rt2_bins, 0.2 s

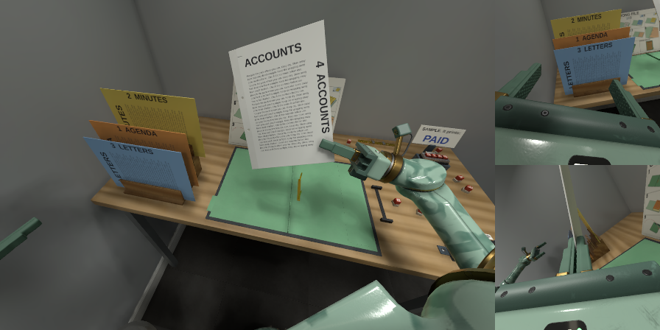R 402 -332 255, 71 69 15, 68 -60 -42, 1. L 487 321 233, 75 -65 -7, -63 -69 -35, 110. Base. Head -22 46. Camera 143 -30 546, 65 -26 -72, -37 -93 0

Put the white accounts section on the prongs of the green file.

0 114 118 115 143 150 119 255 128 128 128 128 128 128 0 128 128 128 128 128
